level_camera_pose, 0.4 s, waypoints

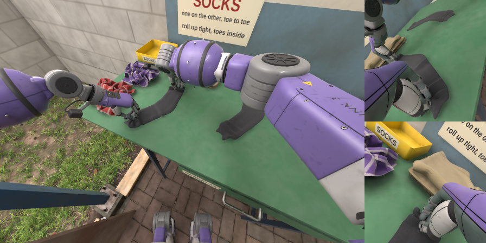R -31 400 491, 0 100 0, 28 0 96, 0, tips 16 42 122, 21 57 125, 4 57 124, -12 54 122. L -211 400 299, 0 100 1, -89 0 -45, 0, tips 16 -44 122, 21 -58 125, 4 -57 124, -12 -54 121. Base. Head 0 55. Camera 1235, 0 82 57, 100 0 0
R492600373500600500528500596000t500500500i500500500m500500500r500500500 L447600325500600501411500455000t500500500i500500500m500500500r500500500 B500500500 E500500

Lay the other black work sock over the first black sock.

R493595371500600500528500596000t501510496i500492497m500497499 L448595324500600500411500455000t501492497i500507498m500502499r500499500
